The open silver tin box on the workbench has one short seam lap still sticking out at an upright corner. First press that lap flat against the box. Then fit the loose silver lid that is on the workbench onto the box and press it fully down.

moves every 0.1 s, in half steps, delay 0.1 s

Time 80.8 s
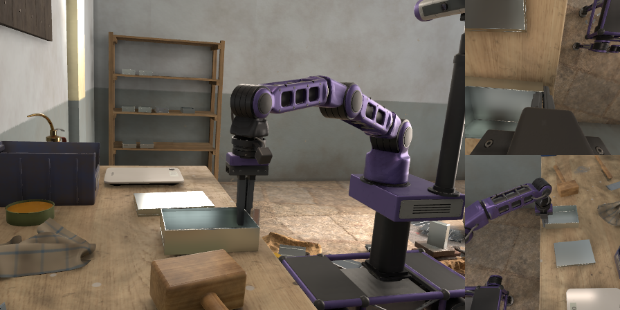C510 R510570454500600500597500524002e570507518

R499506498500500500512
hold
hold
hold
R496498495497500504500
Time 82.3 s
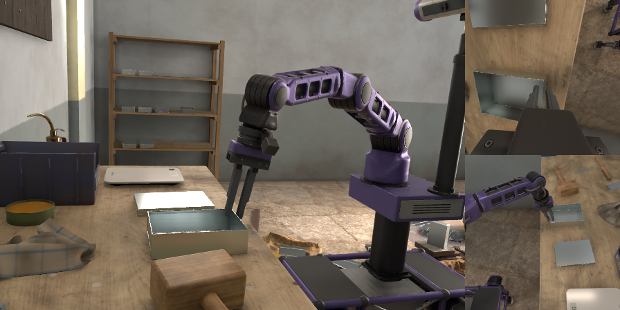C510 R505561447479598494595522524014e576499517

R484464532495498522500
R470474549493498532500
R452490567490498540500
R437500583488498545500
R432504587487496548500
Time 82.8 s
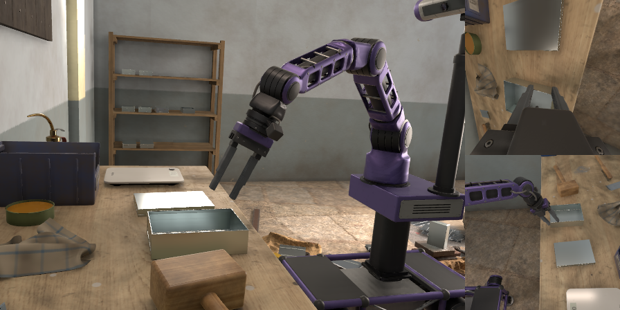C510 R495555462450586486583552522038e587475528

R433506584487496548500
R436508581486496546500
R441506572486496542500
R447504560488498536500
R454500548490498531500
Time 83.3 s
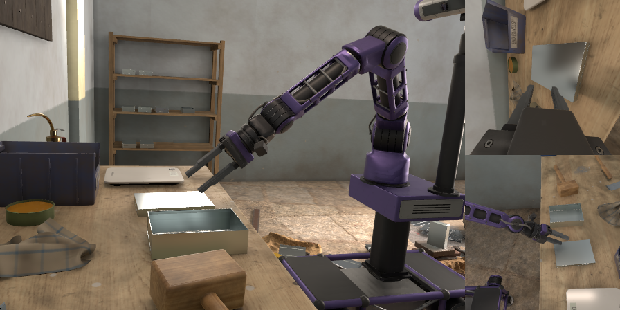C510 R478557482422557476555582516038e599474520

R466498531493498523500
R476498520496500515500
R489500510
hold
hold
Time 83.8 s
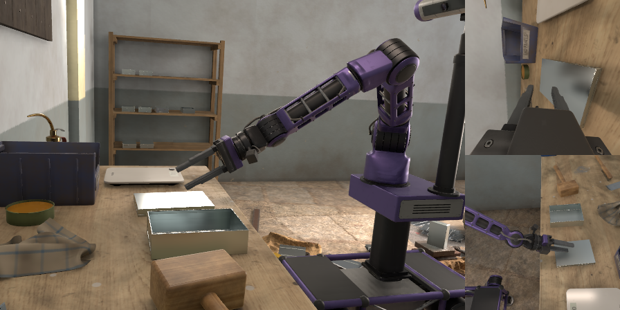C510 R473557487416547473545588514038e600481513

hold
R499508498
R499516498
R499524498
R502526499
R501524497
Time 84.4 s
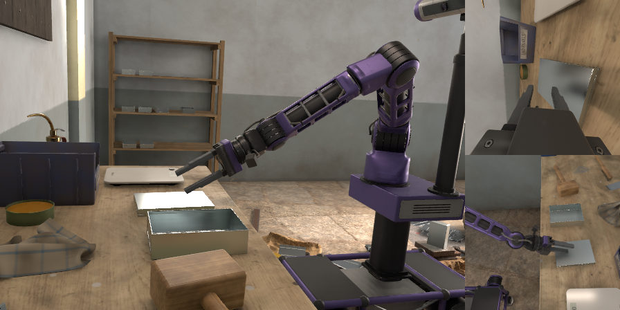C510 R473561487416547473545588514038e600485511

R502518499
R512512503
R530510508
R554508512e547494487
R574508516
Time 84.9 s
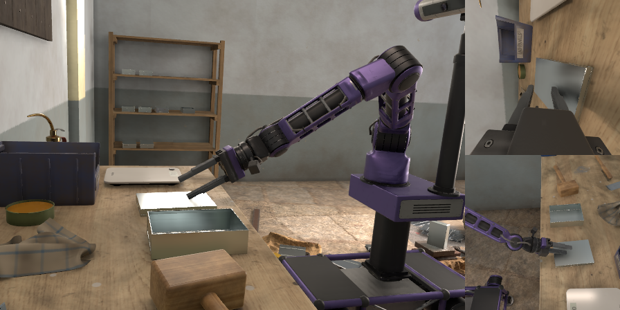C510 R477563488415546473544589514037e605485508

R584508518
R578508521
R563508517
R544506513
R523498507e522494501
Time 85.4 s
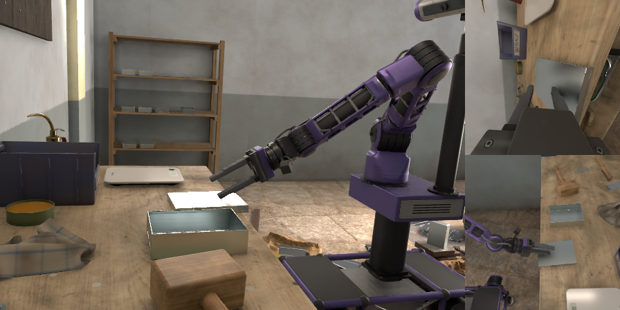C510 R495563492416546473544589514037e620481508

R512488503502500499500e515492504
R515484504498500505500
R526486508495500513500
R538492511493500523500
R550494516491500528500e581582451
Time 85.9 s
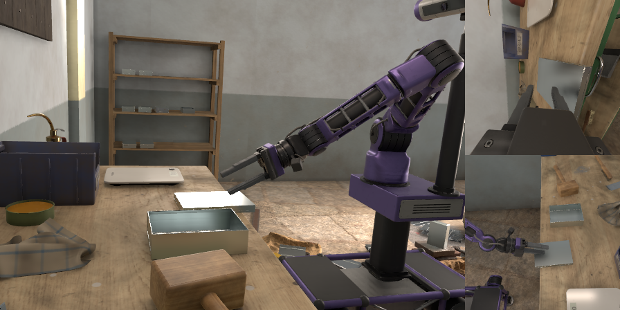C510 R501560494413540472538592512038e629486504

R559494518491500533500
R559496518489500534500
R549508515490500531500
R535524513492500526500e551616472
R519540507494502520500
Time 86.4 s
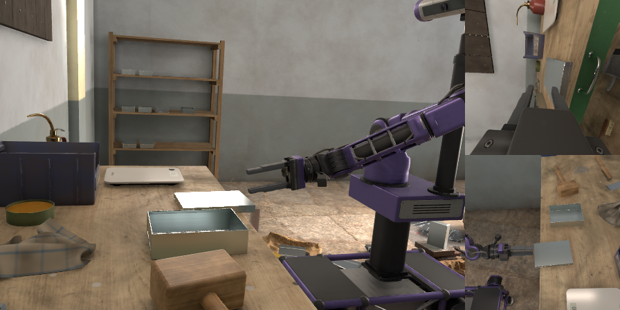C510 R515561498406512469511599504038e649513494

R508550503494502516500
R501544502496500511500
R501532502499500507500
R500516500
hold
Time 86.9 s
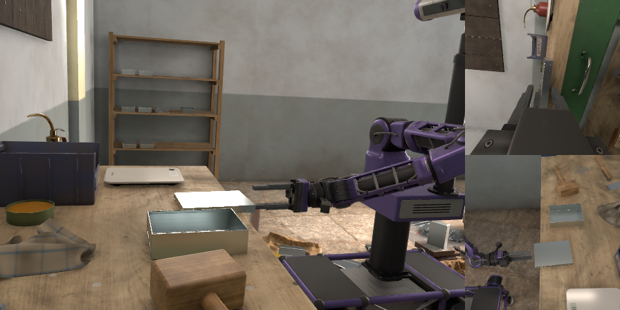C510 R517572499405500470500600500038e651531492

R500500500
hold
hold
R493502499
R488502497e488512499
R482502495
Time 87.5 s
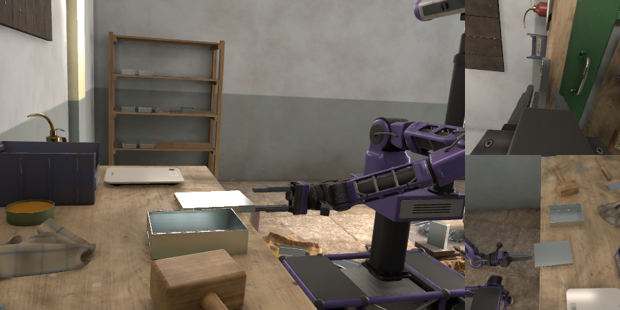C510 R516572499405500470500600500038e650532491

R482502495500498500500
R480504496
R485502496
R492500497
hold
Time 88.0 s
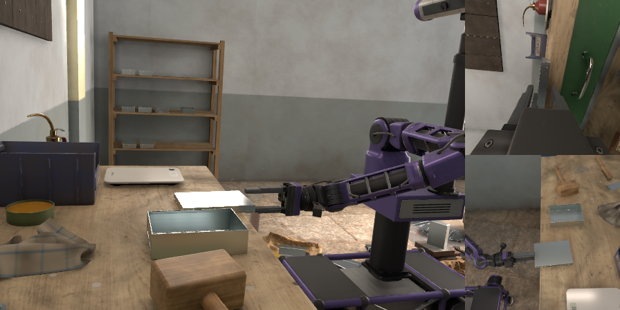C510 R512573498405500469500600500038e645532491

hold
R500502500500500500462
hold
hold
hold
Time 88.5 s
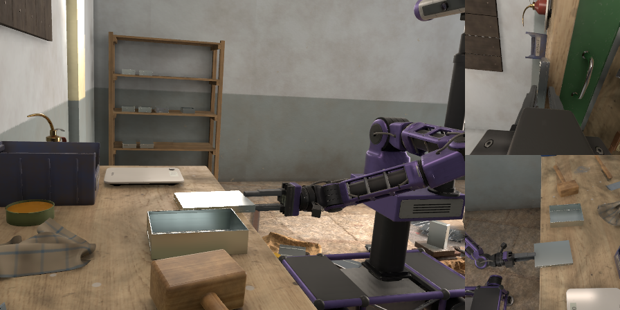C510 R512573498405500469500600500017e645533491

R500500500
hold
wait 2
R500486500
R498468501
R488448497498500501500e496462502
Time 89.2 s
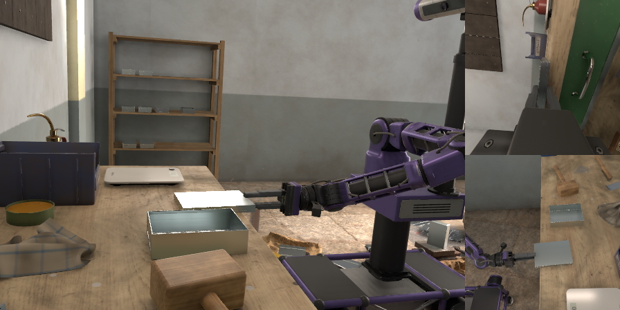C510 R512571498405500469500600500017e645529491

R477436489e488456503
R474440468e497460504
R477452447502502504500
R489474425
R500490416502502504500e529524502
